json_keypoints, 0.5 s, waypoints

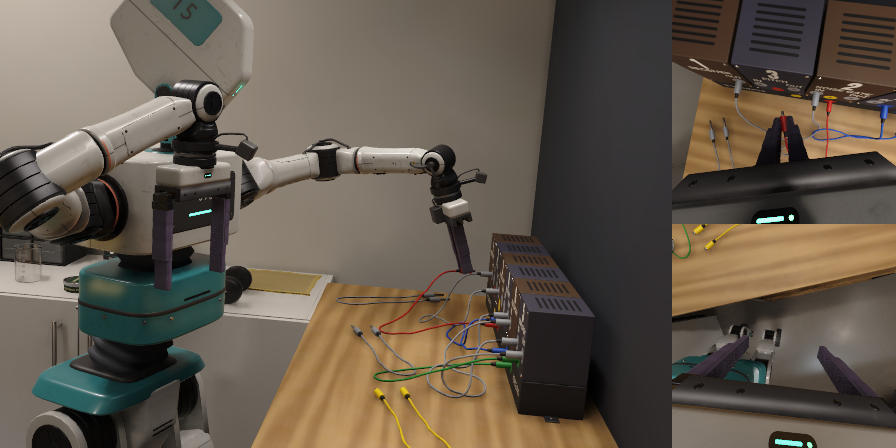R 280 -221 244, 0 0 -100, 0 -100 0, 128. L 480 571 137, 27 20 -94, 61 -79 1, 11. Base. Camera 990 -1217 552, -42 89 -18, 90 44 6
{"right": {"points": [279.5, -220.7, 364.0, 279.6, -146.5, 244.1, 279.5, -294.5, 243.9]}, "left": {"points": [447.9, 547.8, 250.2, 489.3, 559.3, 137.2, 470.6, 583.6, 137.0]}, "base": [0.0, 0.0, 0.000]}

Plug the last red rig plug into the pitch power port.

{"right": {"points": [279.8, -220.5, 364.1, 279.9, -146.5, 244.1, 279.8, -294.5, 244.1]}, "left": {"points": [463.2, 597.0, 201.5, 504.9, 601.6, 88.6, 497.8, 620.7, 88.6]}, "base": [0.2, 0.1, 0.000]}
